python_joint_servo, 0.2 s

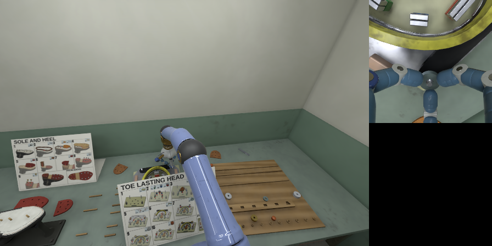R joints -10 62 4 57 -4 62 2, 660 126 78, -1 0 -100, 98 21 -1, 19, tips 0 -18 132, 15 8 133, -15 9 133. Torso joints 583. Base. Camera 28 137 807, 82 -14 -56, -16 -99 0
arm.servo_j([-0.172, 1.074, 0.070, 0.997, -0.065, 1.078, 0.029])
arm.gripper.move(0.019)
arm.move_thumb(0.000, -0.018, 0.132)
arm.move_index(0.015, 0.008, 0.133)
arm.move_middle(-0.015, 0.009, 0.133)
torso.move(0.583)
base.move(0.000, 0.000, 0.000)

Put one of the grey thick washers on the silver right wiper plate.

arm.servo_j([-0.172, 1.083, 0.070, 0.998, -0.065, 1.068, 0.029])
arm.gripper.move(0.005)
arm.move_thumb(0.000, -0.013, 0.129)
arm.move_index(0.008, 0.005, 0.128)
arm.move_middle(-0.008, 0.005, 0.128)
